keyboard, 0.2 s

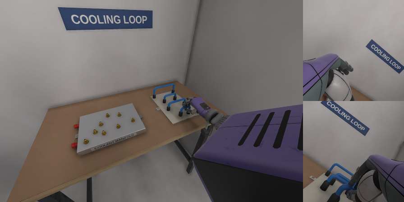R 190 385 479, -31 68 66, -28 -73 62, 7, tips 15 37 124, 21 59 125, 4 58 125, -13 56 122. L -308 135 145, 65 25 72, 72 10 -69, 96, tips 15 12 123, 21 -106 124, 4 -106 125, -13 -107 122. Camera 457, 0 58 81, 100 0 0

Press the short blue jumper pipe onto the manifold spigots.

R> a11 r23 s5 q1 x7
